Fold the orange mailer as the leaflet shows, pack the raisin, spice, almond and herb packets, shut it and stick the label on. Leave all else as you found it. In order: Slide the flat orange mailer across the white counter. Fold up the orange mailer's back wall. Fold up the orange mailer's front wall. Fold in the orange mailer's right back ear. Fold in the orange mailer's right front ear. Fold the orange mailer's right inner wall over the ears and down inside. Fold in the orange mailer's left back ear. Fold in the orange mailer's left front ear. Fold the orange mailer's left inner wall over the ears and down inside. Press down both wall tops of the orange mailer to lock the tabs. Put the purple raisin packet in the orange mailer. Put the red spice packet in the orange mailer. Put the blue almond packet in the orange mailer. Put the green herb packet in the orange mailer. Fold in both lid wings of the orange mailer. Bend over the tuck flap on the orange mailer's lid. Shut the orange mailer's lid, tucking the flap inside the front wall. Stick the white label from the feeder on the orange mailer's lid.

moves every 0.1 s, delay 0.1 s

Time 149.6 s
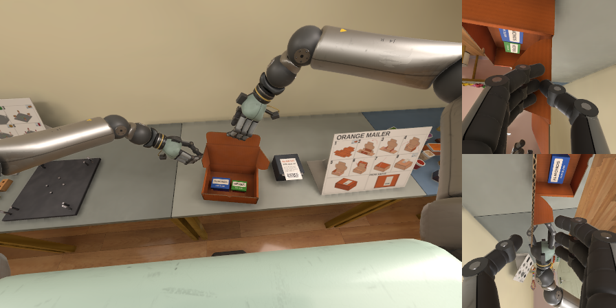C556 R503611351451587496508500400042t500469645i523529647m500529647r477529646e603539313 L466650348577564506493500600000t500509644i523498646m500494647r477491646e378568281 E495554

R490504498
R499501498
hold
hold
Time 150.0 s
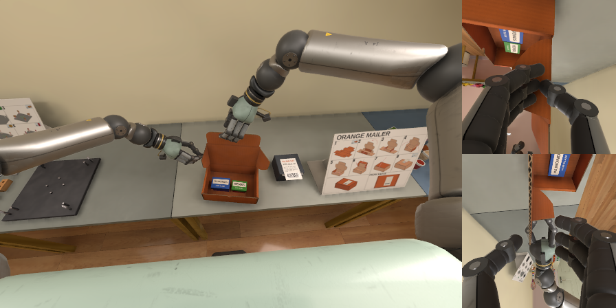C556 R498613351450587496508500400042t500469645i523529647m500529647r477529646e598540316 L466650348577564506493500600000t500509644i523498646m500494647r477491646e377568281 E495554

hold
R503499499i500499500 L499499499
R514498500t500504500i500496500m500496500r500497500 L495499500t500501500i500497501m500500499r500497501
R527497500500501500500t500505500i500495500m500495500r500495500 L491499502500501501500t500510500i500486501m500489500r500490501
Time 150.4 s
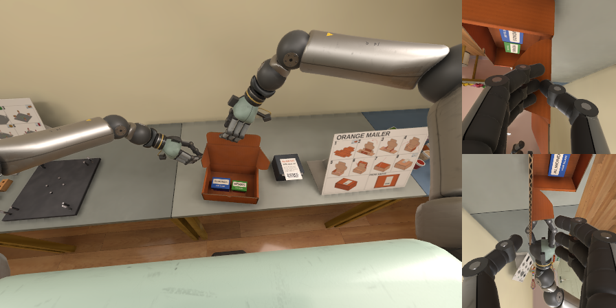C556 R499613351450587496508500400042t500469645i523528647m500529647r477529646e599540315 L466650348577564506493500600000t500509644i523498646m500494647r477490646e378568281 E495554

R537502501500508500500t500505500i500495500m500495500 L492499504500508504500t500519501i500482501m500481500r500482501
R537509501500515500500t500505500i500495500m500495500r500496500e527506483 L496498505500514508500t500520500i500479500m500481500r500483500
R520515501500511500500t500505500i500495500m500495500r500496500 L499497505500511511500t500515500i500483500m500484500
R500518500t500505500i500495500m500495500r500496500 L499497504501504513500m500491500r500494500
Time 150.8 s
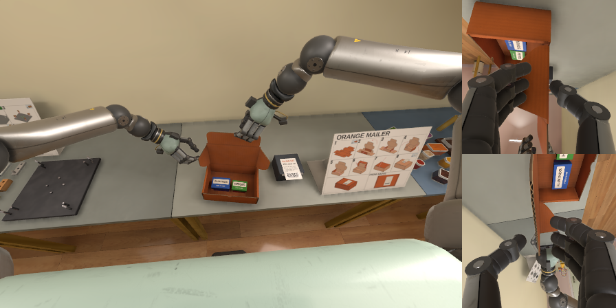C555 R513615352450587503494500400030t500475645i523522647m500522647r477524646e610541309 L462649350571570496506500600032t500526645i523478647m500477647r477474647e381564286 E495554

R489518499t500505500i500495500m500495500r500496500 L498498502501500513500r500496500
R488515498t500505500i500495500m500495500r500496500 L499498500501500511500r500498500
R491511498t500505500i500495500m500495500r500496500 L500499499501500507500
R496507498t500505500i500495500m500495500r500496500
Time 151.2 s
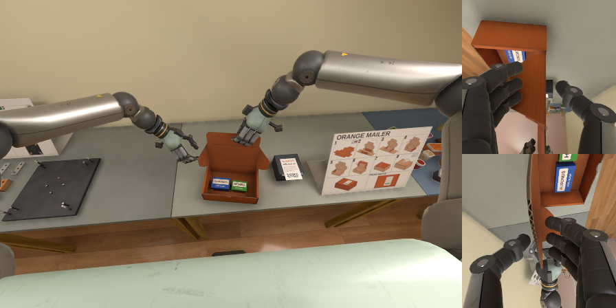C556 R509622352450587503493500400019t500480645i523516647m500516647r477519646e608545310 L462649351558581496508500600044t500532645i523470647m500470647r477469647e386558291 E495554

R499503499t500505500i500495500m500495500r500496500 Lr500501500
Rt500505500i500495500m500495500r500496500
Rt500505500i500494500m500495500r500496500
Rt500505500i500494500m500495500r500496500
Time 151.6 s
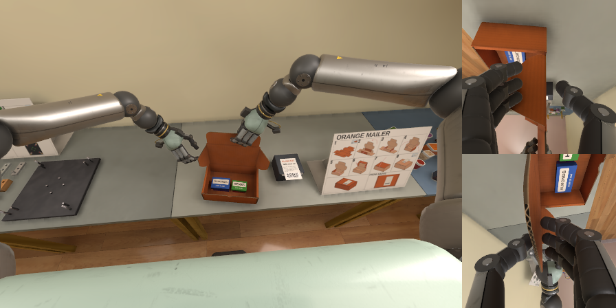C556 R508624352450587503493500400008t500486645i523511647m500511647r477514646e607546311 L461649351557582496507500600044t500532645i523470647m500470647r477470647e386558291 E495554

R500499498t500505500i500494500m500495500r500496500 L504499498
Rt500505500i500499500m500495500r500495500 L507499497
Rt500500499r500495500 L506499497
Rt500499499m500500499r500495500
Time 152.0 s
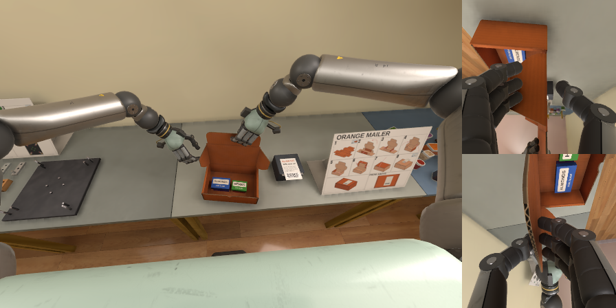C556 R508624352450587504493500400000t500489646i523507648m500507647r477509646e607546311 L463649351557582496507500600044t500532645i523470647m500470647r477470647e386558292 E495554

Rt500502499i500497499m500498499r500501500
Rt500513495i500493497m500493497r500497498
Rt500522490i500488495m500488495r500492496
Rt500526485i500485493m500485493r500488494
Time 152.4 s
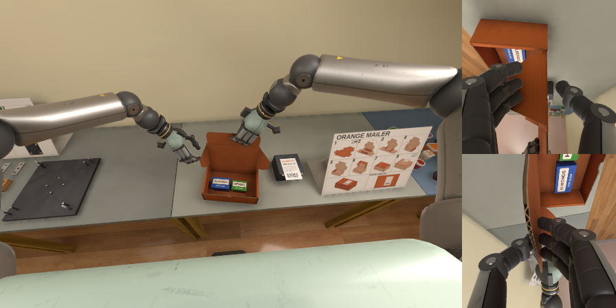C556 R508624352450587503493500400000t500490645i523506647m500506647r477507646e607546311 L464649350557582496507500600044t500532645i523470647m500470647r477470647e386558292 E495554

Rt500525486m500484493
R500498499t500524486 L499499498
Ri500485493
hold
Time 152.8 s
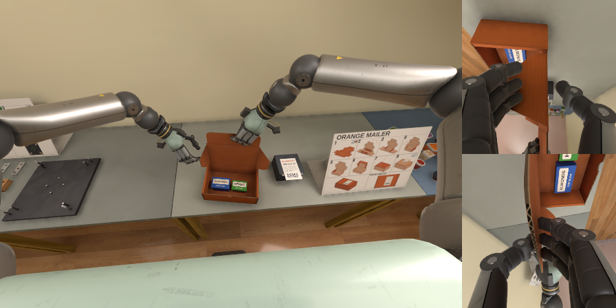C556 R508624352450587503493500400000t500491644i523506647m500506647r477506646e607546311 L463649350557582496507500600044t500532645i523470647m500470647r477470647e386558292 E495554

hold
L507499498499500497500
L514500497499500493500
L518500496499500490500
L520500496499500489500
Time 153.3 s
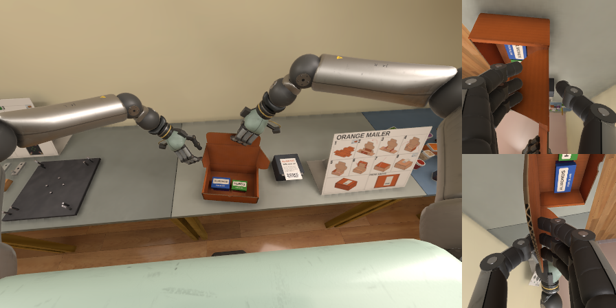C556 R508624352450587503493500400000t500491644i523506647m500506647r477506646e607546311 L466649350561579495507500600044t500532645i523470647m500470647r477470646e386560292 E495554

L519500496499500489500r500499500
L517500497500499491500
L510500497500499495500
L504499498500500498500
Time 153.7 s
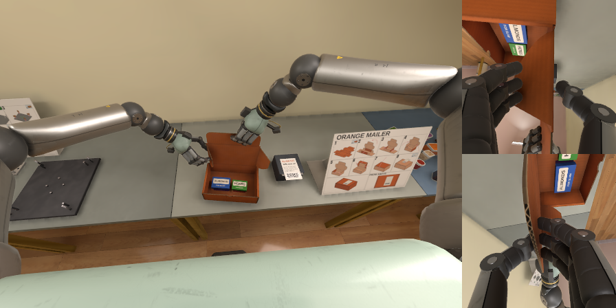C556 R508624352450587503493500400000t500491644i523506647m500506647r477506646e607546311 L475649349573568495507500600044t500532645i523470647m500470647r477470646e386566291 E495554

L501499499
hold
Lt500498500i500502500m500502500r500499500
L502500500500499498500t500495500i500505500m500505500
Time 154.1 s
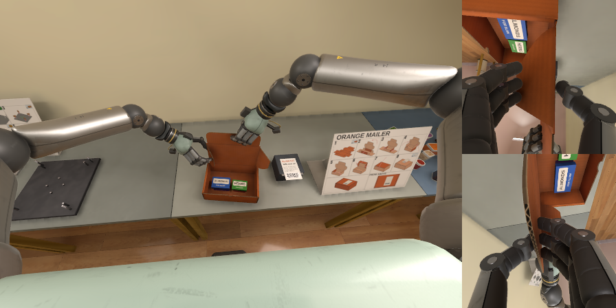C556 R508624352450587503493500400000t500491644i523506647m500506647r477506646e607546311 L475649349574567494507500600044t500532645i523470647m500470647r477469646e386567291 E495554

L503500501500499496500i500505500m500505500r500500501
L504499501t500495500i500505500m500505500r500500501
L506499502t500499500i500505500m500505500
L507499502t500501500i500505500m500505500r500501499
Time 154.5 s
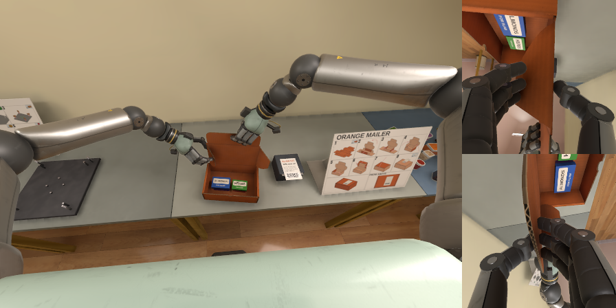C556 R508624352450587503493500400000t500491644i523505647m500506647r477506646e607546311 L477649350576564495506500600034t500527645i523476647m500476647r477468647e387568290 E495554

L507499502i500505500m500505500r500501499
L507499502i500505500m500505500
L506499501i500505500m500505500
L506499501i500505500m500501500
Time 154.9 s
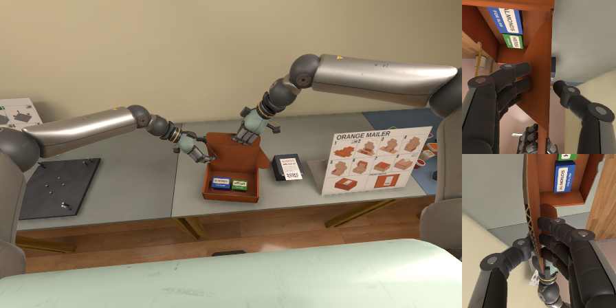C556 R508624352450587503493500400000t500491644i523505647m500506647r477506646e607546311 L479649351576564495507500600029t500528645i523482647m500481647r477468646e389569292 E495554

L506499502i500505500
L505499502i500505500
L503499502i500505500
L502499502i500505500
